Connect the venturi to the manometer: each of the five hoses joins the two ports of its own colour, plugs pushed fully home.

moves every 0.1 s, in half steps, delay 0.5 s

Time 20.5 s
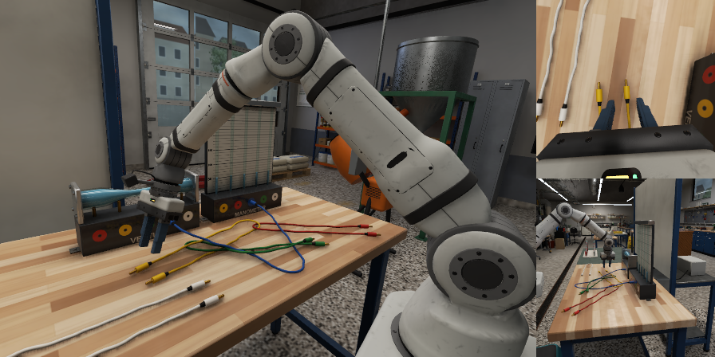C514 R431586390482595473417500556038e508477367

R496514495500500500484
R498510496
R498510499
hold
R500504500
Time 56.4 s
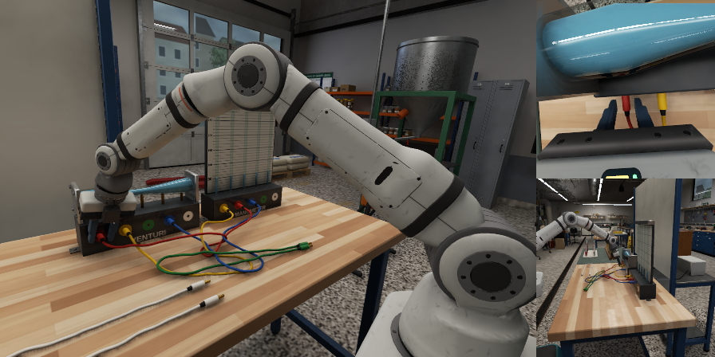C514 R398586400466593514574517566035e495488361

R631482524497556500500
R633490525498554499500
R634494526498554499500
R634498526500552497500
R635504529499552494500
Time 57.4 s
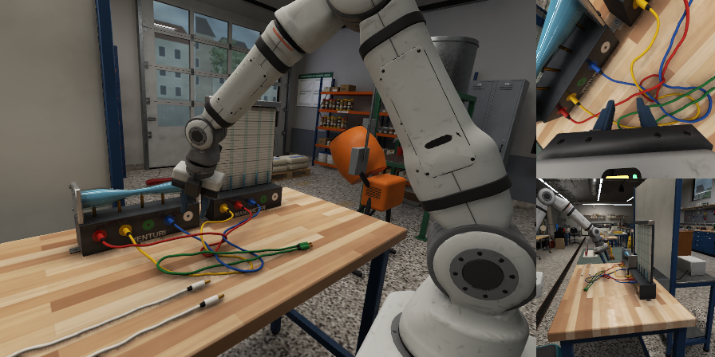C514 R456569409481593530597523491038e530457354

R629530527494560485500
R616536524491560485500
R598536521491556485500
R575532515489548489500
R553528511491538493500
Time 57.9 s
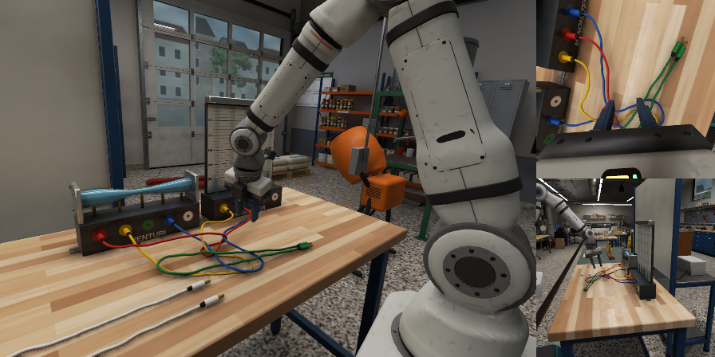C514 R490572416502594534584517448038e541452354

R538528509494524495500
R531528509497512498500
R521520506498504499500
hold
hold
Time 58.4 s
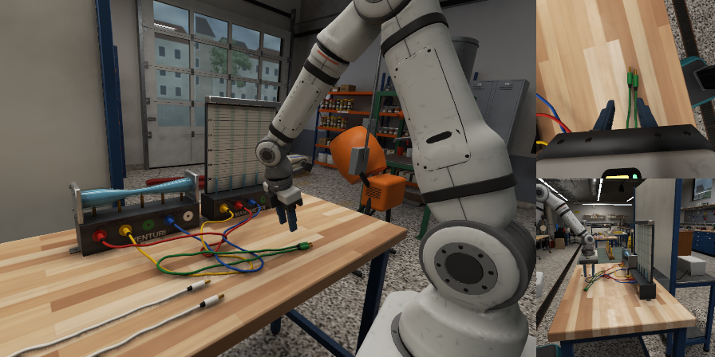C514 R517580421526595520550504414038e542455363

hold
hold
R477508500500496500500
R456516501500492500500
R450528502500490500500
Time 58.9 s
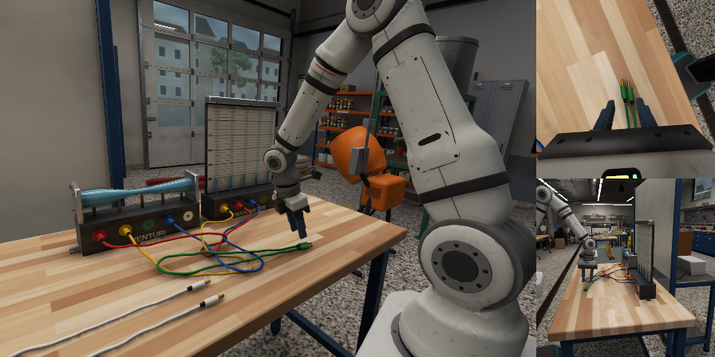C514 R524586423530594513540500408038e542458369

R465532503500490500500
R485532503500492500500
R498530506
R505522504
R506516502
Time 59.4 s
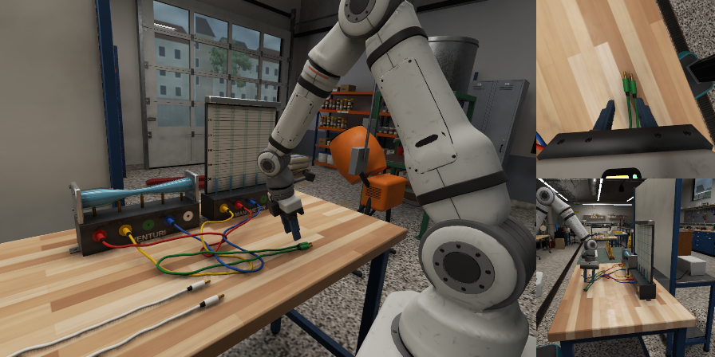C514 R518588423530594514543500410038e539459370

R503510502
R503508502
R503508502
hold
hold
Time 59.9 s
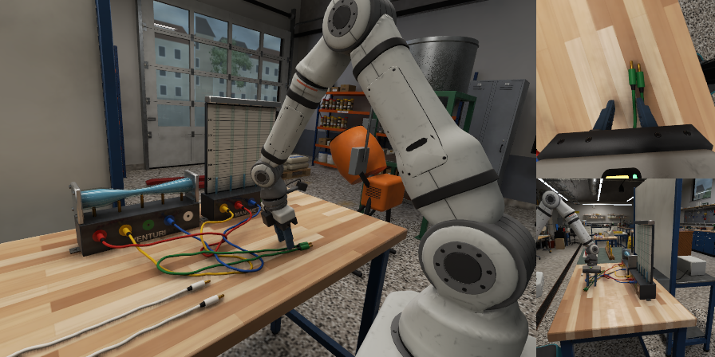C514 R516595424529594515547500412038e534463374

R501504506
R499502507
R499504507
R500504503
hold
hold
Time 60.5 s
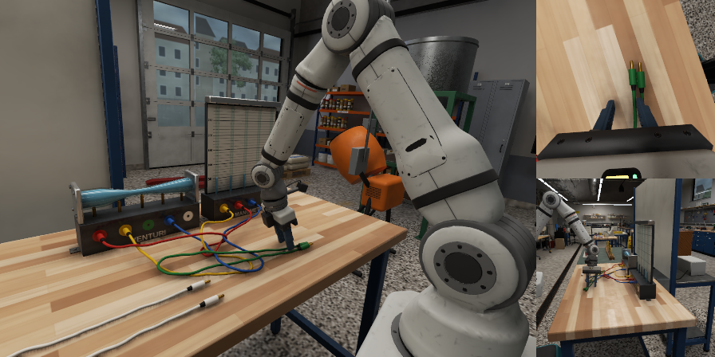C514 R516596424529594515547499412038e533464375

R500500500
hold
hold
R509500495
R520500490
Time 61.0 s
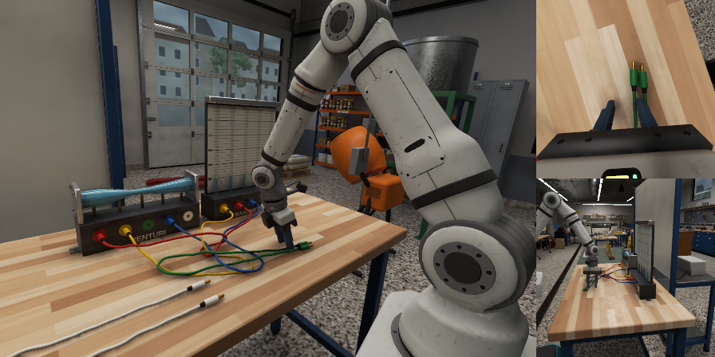C514 R516597425529594515547500412038e533465375

R530500491
R532500497
R534500506
R532500507
R531500512
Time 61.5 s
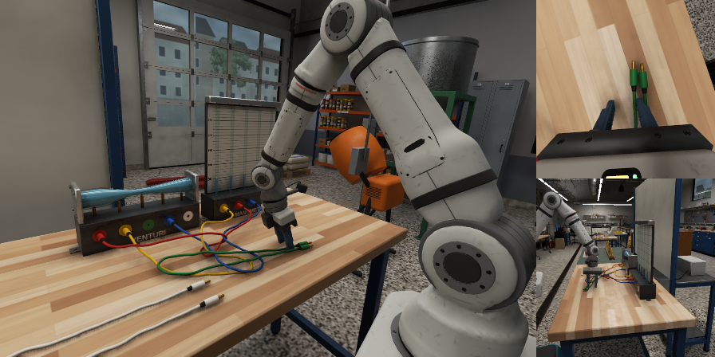C514 R516597425529594515547500412038e533464375

R526500512
R518500509
hold
hold
hold
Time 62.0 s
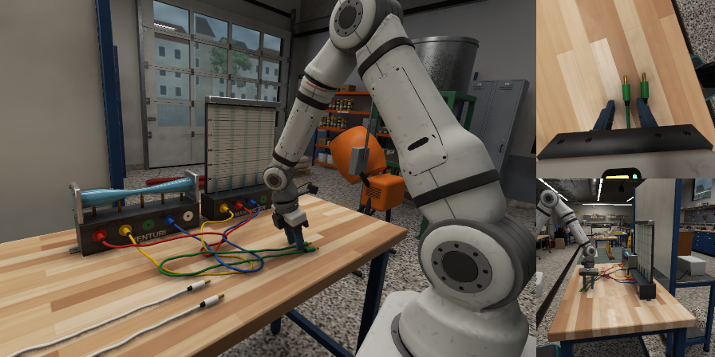C514 R524597424529594515547500412038e537463375

R506502499500502500500
R510504500500502500462
R511504499
hold
R506504502
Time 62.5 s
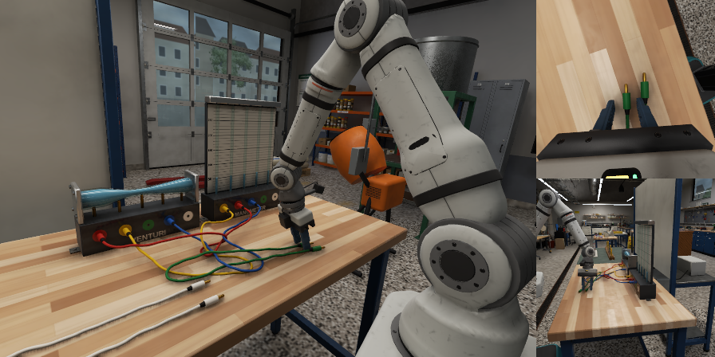C514 R528597426529594515547500412038e539462376

hold
hold
hold
hold
hold
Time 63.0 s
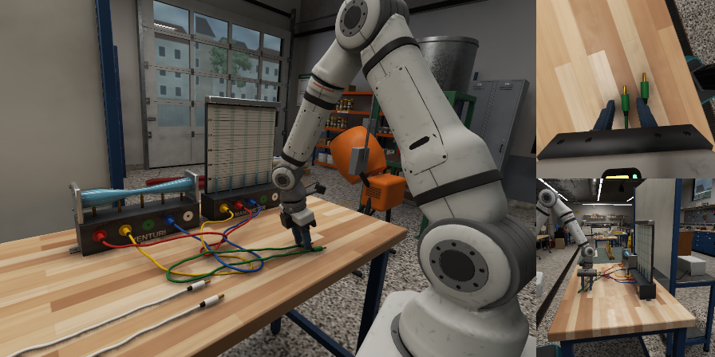C514 R529597426529595515546500411038e540462376

hold
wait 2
R494470501503494500500
R483438499504486501500
R464416495508468506500
R443420491510452510500
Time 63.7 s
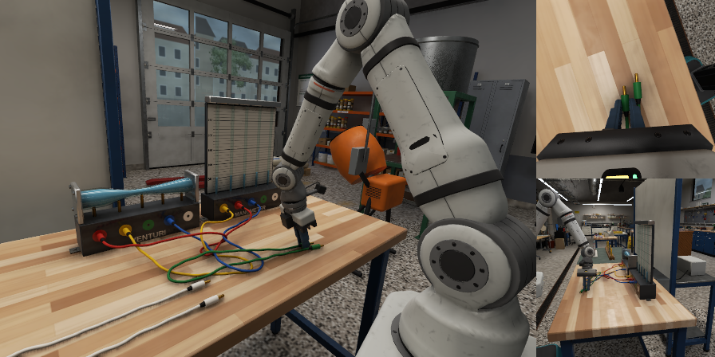C514 R529597426529595515546500411012e540462377

R419428487510442510500
R399436483507440511500
R383446478504440511500
R374456476501440511500
R368468474500442510500
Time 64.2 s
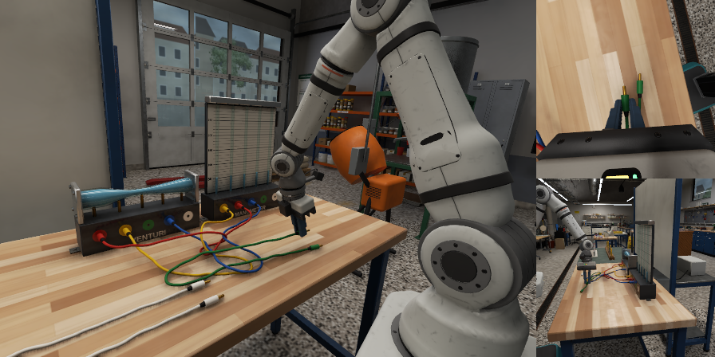C514 R524585425524594523559504419012e543457368

R366478474499444507500
R366488474499446504500
R364496476499446504500
R366504477499446504500
R368512478499446502500
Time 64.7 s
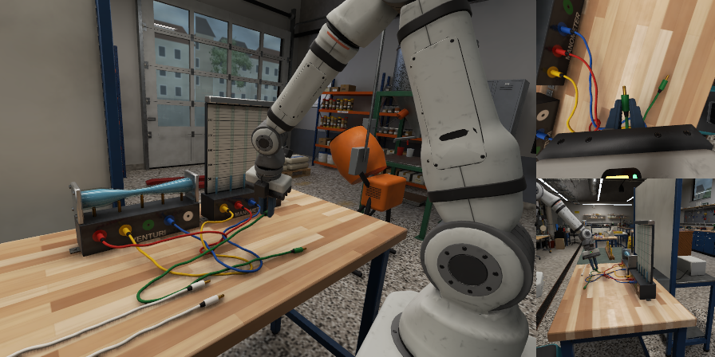C514 R497571420500594534591514460012e546451354

R368522481501444498500
R371532483504442498500
R381542491504442498500
R397546496505444496500
R422548503505450496500
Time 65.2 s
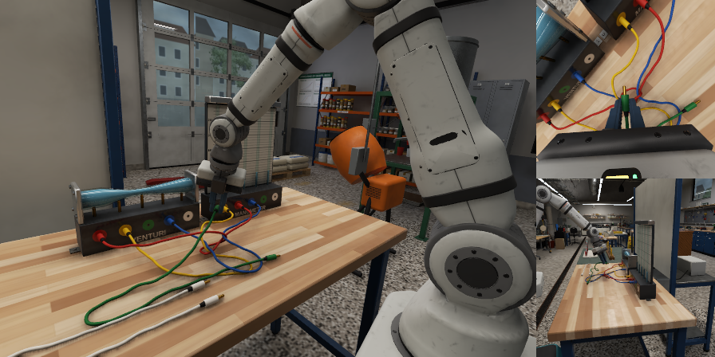C514 R463569414482594529598517506012e535455355

R444544507505460496500
R463544512504476498500
R473542515503488500500
R485528509
R496510505500498500500
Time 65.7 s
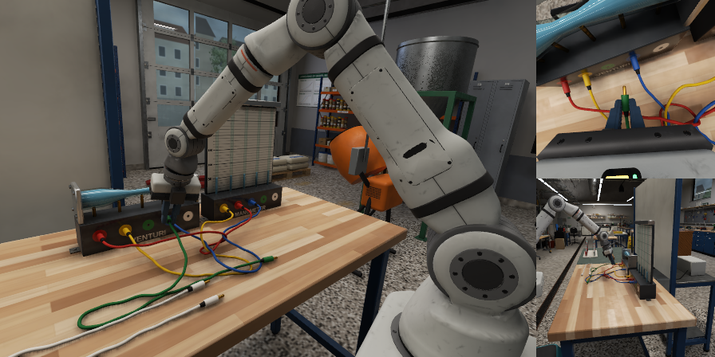C514 R433578411473594520584513553012e517467361

hold
hold
hold
R491498511
R483498522
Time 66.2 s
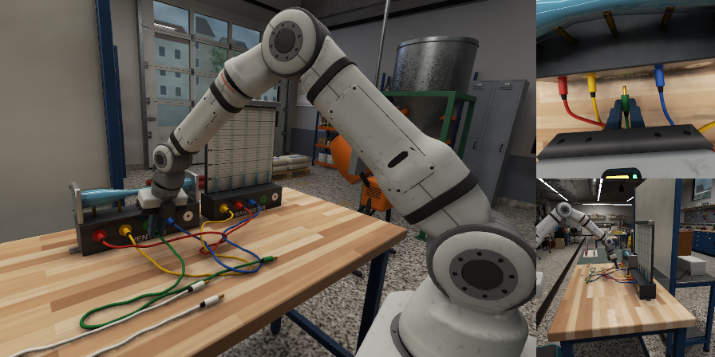C514 R426587413471594518574510566012e508476365

R479500527500498500500
R480502522
R480498522
R479500524
R474500530
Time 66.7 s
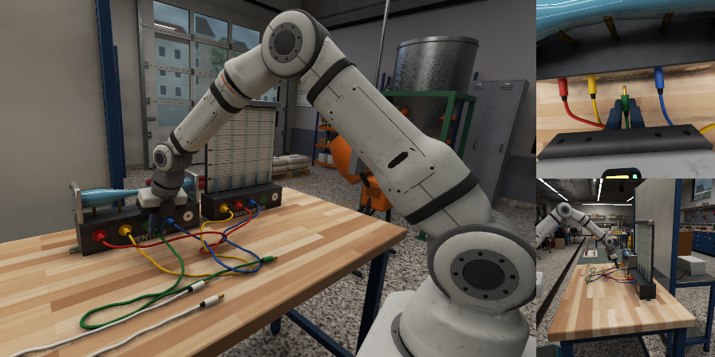C514 R425587414471594518574510566012e508477366

R473500532
R474500530
R479502524
R491500511
R500500500
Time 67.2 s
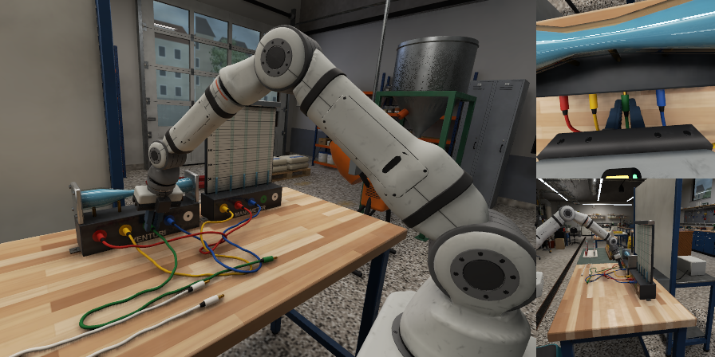C514 R420587419472595517573510567012e505481369

R504500498
hold
hold
R501500498502500501514
R500500500
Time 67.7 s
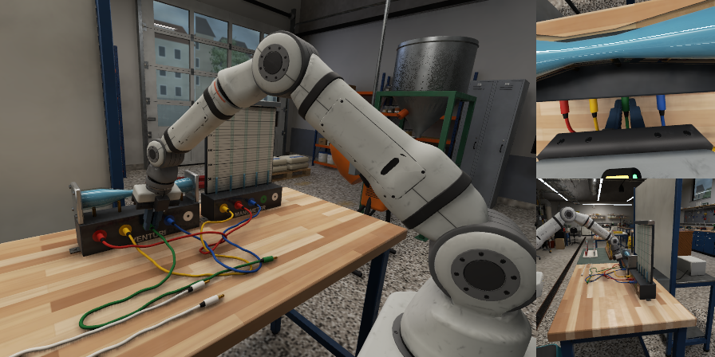C514 R419587420472595516574510567012e504483370

hold
hold
hold
R500498500
hold
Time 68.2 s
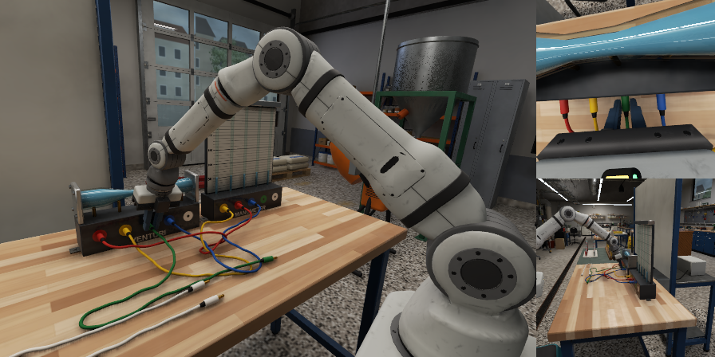C514 R419587420471594518574510567019e504482370

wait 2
R520466490500502500512
R539434479499506502500
R554424473495520504500
R556444473491538505500
R564460474488552506500
R573462468491558505500
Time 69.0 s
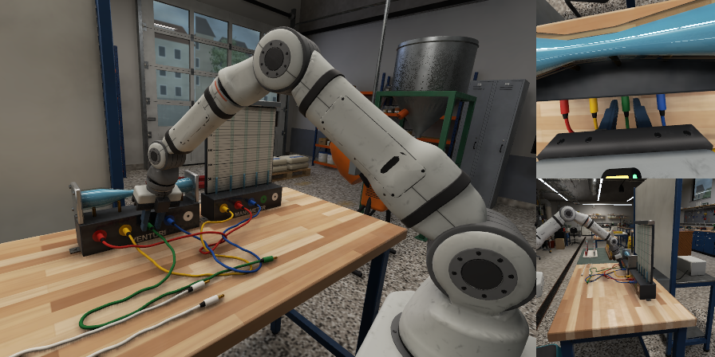C514 R419587420470594518574510567026e505482369

R585464465492560504500
R588472465495560504500
R593484468496560502500
R596490468497560500500
R597498469500562497500
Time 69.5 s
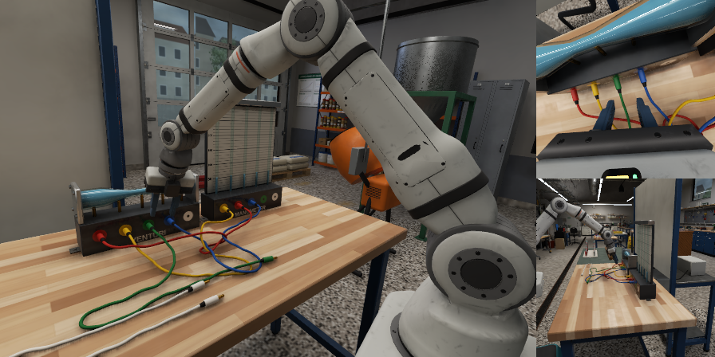C514 R432573414472594520587516547038e516468362

R596502471501562496500
R596510474501562493500
R593516478500560490500
R588522482497560488500
R582526483495560486500
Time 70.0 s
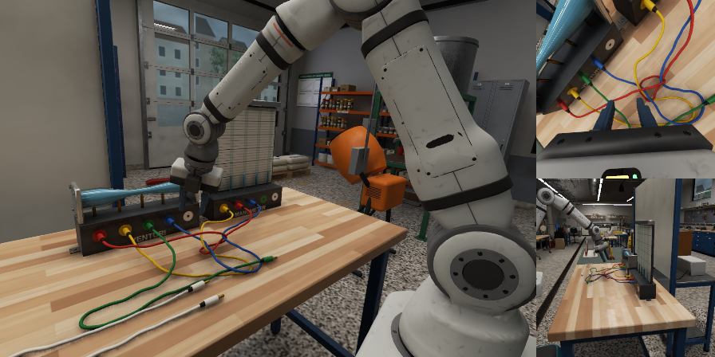C514 R452567407480594528598520502038e531456352

R574530486494558485500
R565532492491552485500
R548530497491544488500
R537526498492534491500
R529526502494522495500
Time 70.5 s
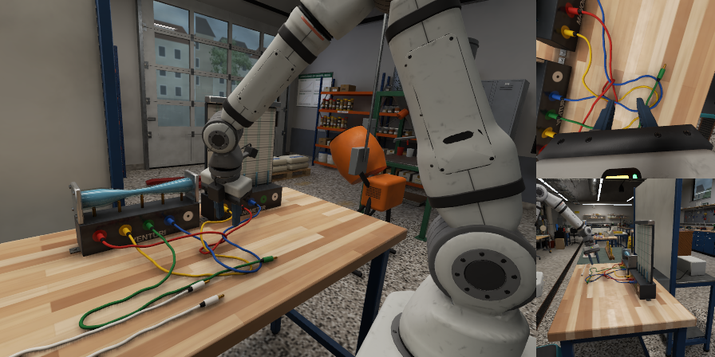C514 R478569400504594533584514448038e537452348

R526526505497512498500
R516518505498504499500
hold
hold
hold
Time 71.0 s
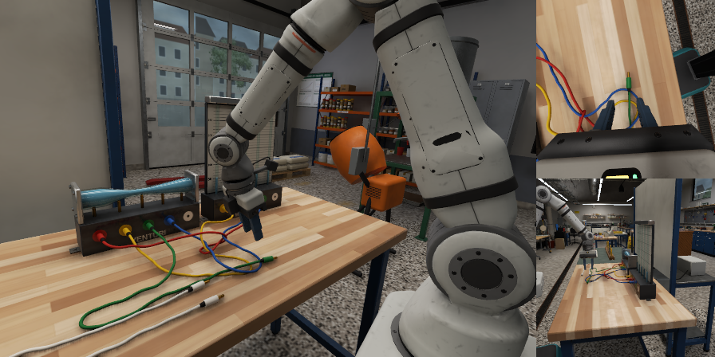C514 R493577398526594520556502417038e534455352

R514524508496498505484
R528546516495494509500
R531560519494494511500
R523556513495494509500
R514548508
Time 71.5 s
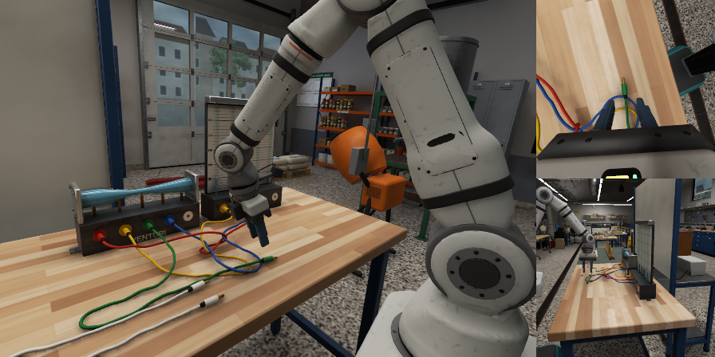C514 R497580399529594517551500414038e533456355

R511536506
R508524503
R504516501
R497510498
R491506495
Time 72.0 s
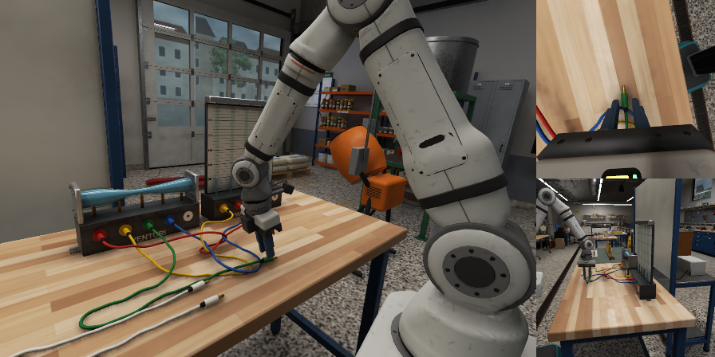C514 R502592402522597514555500416022e532458360

R491504495500500500478
hold
hold
hold
hold
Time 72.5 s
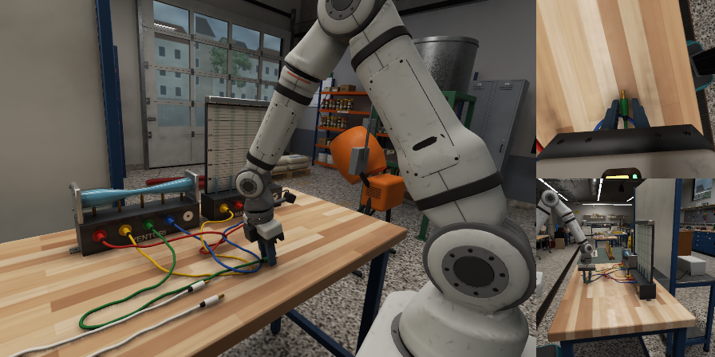C514 R503597403522597514555500416022e529461364

hold
R499470507502494501500
R499436517503486502500
R504414534505468504500
R509414550506450505500
R510424571508440503500
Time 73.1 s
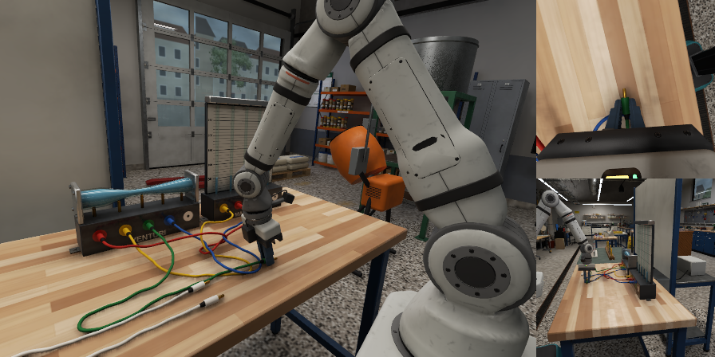C514 R503597402522596514555500416012e528461363

R512432585508438503500
R513446601506436505500
R514456612505436504500
R517470622504436501500
R516482626505436496500
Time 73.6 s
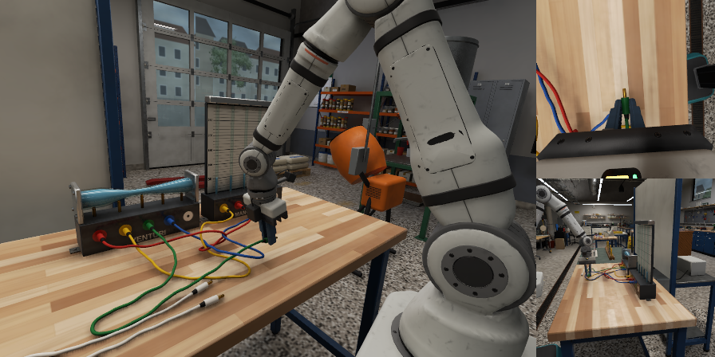C514 R503583408516597521571504430012e539454357

R513496629506436495500
R512506628508436493500
R510520624507436491500
R506530619509436489500
R501542607510438487500
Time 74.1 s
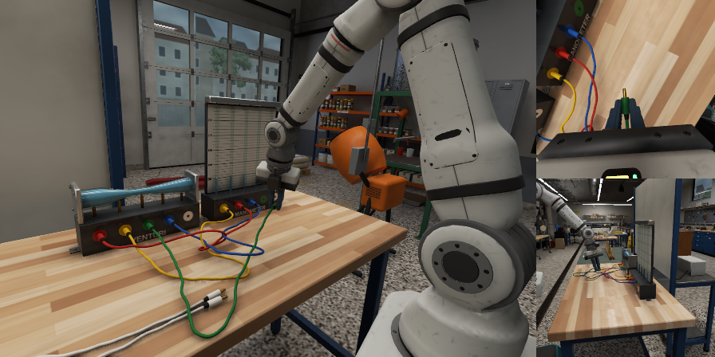C514 R506570434498596529597509477012e549452360

R497548592511442486500
R493546568511452486500
R490542548510462487500
R487542533507476491500
R488542526504486495500
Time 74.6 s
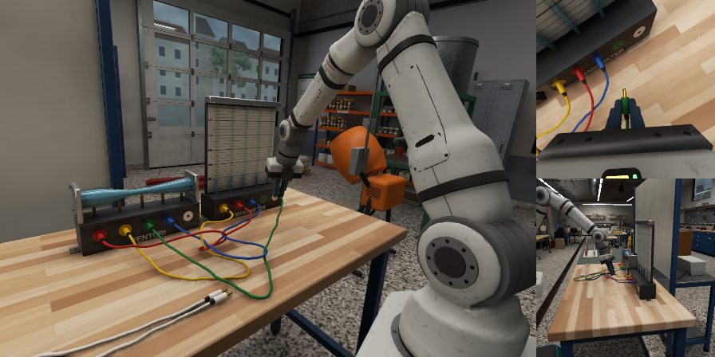C514 R509572466487595529595503532012e548462380

R491528515
hold
hold
hold
hold
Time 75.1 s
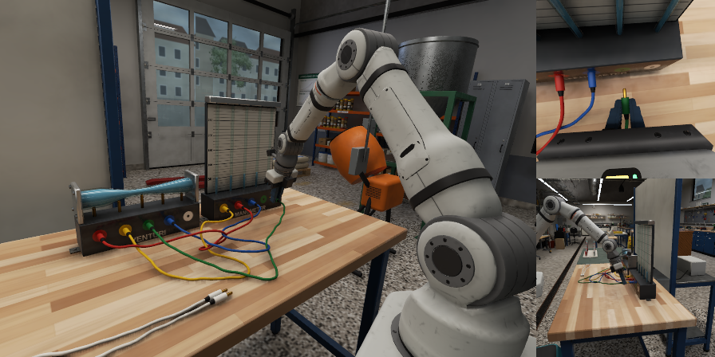C514 R507582482485594531576491564012e545474395

R487500513
R478498526
R473500532
R478500526
R488498516
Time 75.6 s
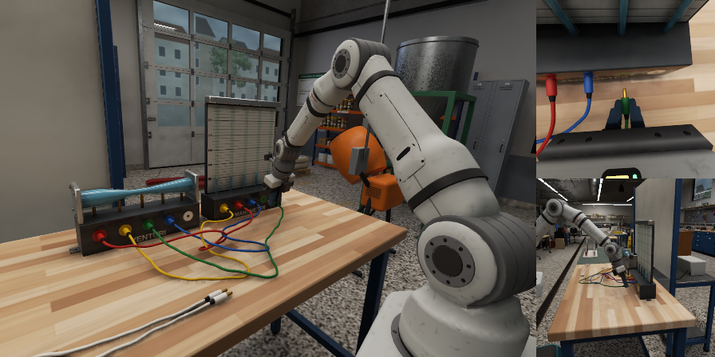C514 R506587485485594532574489566012e544476397

hold
hold
R489500511
R481500521
R474500528
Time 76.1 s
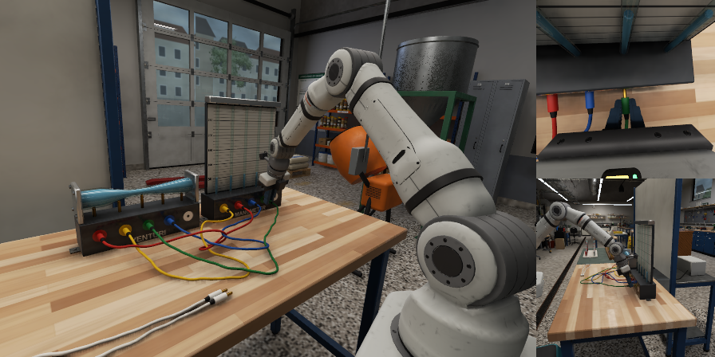C514 R501587490486594531574489566012e541481400

R472500529
R471500531
R474500528
R487500513
R500500500
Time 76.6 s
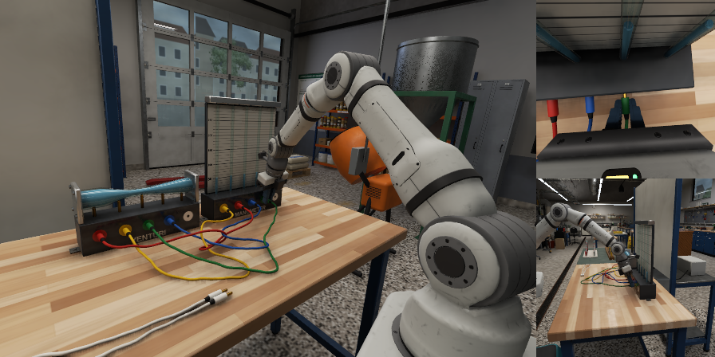C514 R500587491486594531574489566012e540483401

R501500498
hold
hold
hold
hold
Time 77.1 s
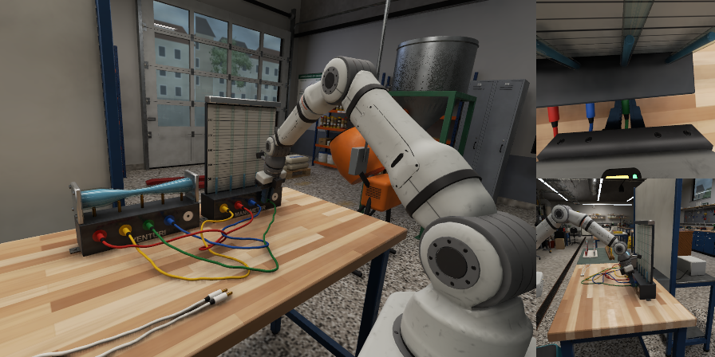C514 R499587492487595530574489566012e539484402

R501498496
hold
hold
R501498496500500500514
R500498497
hold
R500498500
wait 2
